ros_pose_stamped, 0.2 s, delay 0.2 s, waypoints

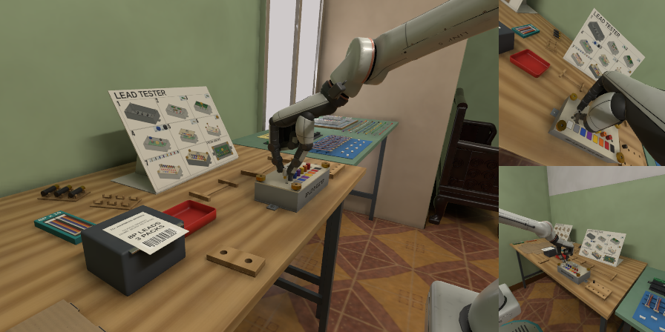R 527 -120 97, 7 0 -100, 100 -4 7, 0, tips 21 53 176, 23 81 178, 10 63 89, -14 60 80, -31 59 73. Base. Camera 255 513 317, 49 -82 -31, -85 -52 2
pose: {position: {x: 0.5272, y: -0.1200, z: 0.0972}, orientation: {x: 0.721, y: 0.692, z: 0.027, w: 0.024}}
gripper: {position: 0.0000}
thumb: {thumb_x: 0.0214, thumb_y: 0.0529, thumb_z: 0.1763}
index: {index_x: 0.0227, index_y: 0.0808, index_z: 0.1777}
middle: {middle_x: 0.0096, middle_y: 0.0634, middle_z: 0.0891}
ring: {ring_x: -0.0141, ring_y: 0.0605, ring_z: 0.0798}
little: {little_x: -0.0311, little_y: 0.0594, little_z: 0.0726}
base: {forward: 0.0000, left: 0.0000, turn_left: 0.000}

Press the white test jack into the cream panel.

pose: {position: {x: 0.5198, y: -0.1193, z: 0.0873}, orientation: {x: 0.721, y: 0.692, z: 0.020, w: 0.012}}
thumb: {thumb_x: 0.0235, thumb_y: 0.0730, thumb_z: 0.1694}
index: {index_x: 0.0257, index_y: 0.0619, index_z: 0.1707}
middle: {middle_x: 0.0095, middle_y: 0.0633, middle_z: 0.0894}
ring: {ring_x: -0.0142, ring_y: 0.0607, ring_z: 0.0798}
little: {little_x: -0.0302, little_y: 0.0586, little_z: 0.0731}
base: {forward: -0.0004, left: 0.0000, turn_left: -0.001}
